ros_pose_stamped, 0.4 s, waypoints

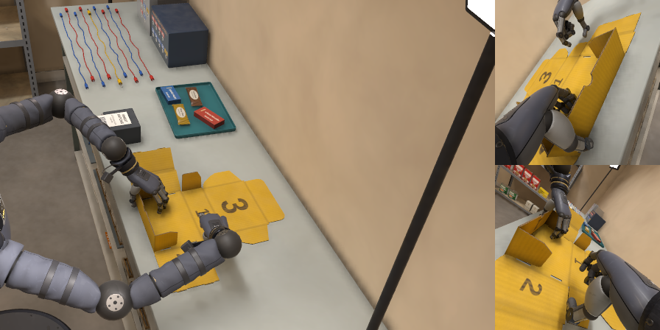R 646 -165 47, 3 34 -94, 11 93 34, 37, tips 15 11 113, 15 82 114, 6 43 74, -10 40 66, -22 39 59. L 529 38 16, 1 -1 -100, -82 58 -2, 69, tips 16 -3 125, 21 -88 125, 4 -86 124, -12 -82 122, -27 -84 109. Base. Camera 215 -1194 1260, 36 68 -64, 92 -39 10
right_pose: {position: {x: 0.6461, y: -0.1653, z: 0.0466}, orientation: {x: 0.055, y: 0.984, z: 0.172, w: 0.007}}
right_gripper: {position: 0.0367}
right_thumb: {thumb_x: 0.0152, thumb_y: 0.0112, thumb_z: 0.1126}
right_index: {index_x: 0.0147, index_y: 0.0823, index_z: 0.1137}
right_middle: {middle_x: 0.0059, middle_y: 0.0434, middle_z: 0.0741}
right_ring: {ring_x: -0.0098, ring_y: 0.0401, ring_z: 0.0664}
right_little: {little_x: -0.0216, little_y: 0.0395, little_z: 0.0591}
left_pose: {position: {x: 0.5292, y: 0.0378, z: 0.0160}, orientation: {x: -0.461, y: 0.888, z: -0.007, w: 0.003}}
left_gripper: {position: 0.0690}
left_thumb: {thumb_x: 0.0156, thumb_y: -0.0030, thumb_z: 0.1246}
left_index: {index_x: 0.0205, index_y: -0.0877, index_z: 0.1251}
left_middle: {middle_x: 0.0037, middle_y: -0.0863, middle_z: 0.1244}
left_ring: {ring_x: -0.0125, ring_y: -0.0817, ring_z: 0.1217}
left_little: {little_x: -0.0275, little_y: -0.0843, little_z: 0.1088}
base: {forward: 0.0000, left: 0.0000, turn_left: 0.000}

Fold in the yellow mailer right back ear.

right_pose: {position: {x: 0.6937, y: -0.1893, z: 0.0172}, orientation: {x: 0.125, y: 0.990, z: 0.059, w: 0.019}}
right_gripper: {position: 0.0366}
right_thumb: {thumb_x: 0.0157, thumb_y: 0.0119, thumb_z: 0.1126}
right_index: {index_x: 0.0146, index_y: 0.0825, index_z: 0.1137}
right_middle: {middle_x: 0.0058, middle_y: 0.0438, middle_z: 0.0739}
right_ring: {ring_x: -0.0099, ring_y: 0.0402, ring_z: 0.0657}
right_little: {little_x: -0.0213, little_y: 0.0395, little_z: 0.0600}
left_pose: {position: {x: 0.5271, y: 0.0403, z: -0.0037}, orientation: {x: -0.460, y: 0.888, z: 0.023, w: -0.014}}
left_gripper: {position: 0.0677}
left_thumb: {thumb_x: 0.0153, thumb_y: -0.0038, thumb_z: 0.1248}
left_index: {index_x: 0.0209, index_y: -0.0862, index_z: 0.1255}
left_middle: {middle_x: 0.0040, middle_y: -0.0864, middle_z: 0.1250}
left_ring: {ring_x: -0.0125, ring_y: -0.0821, ring_z: 0.1217}
left_little: {little_x: -0.0276, little_y: -0.0847, little_z: 0.1090}
base: {forward: 0.0000, left: 0.0000, turn_left: -0.001}
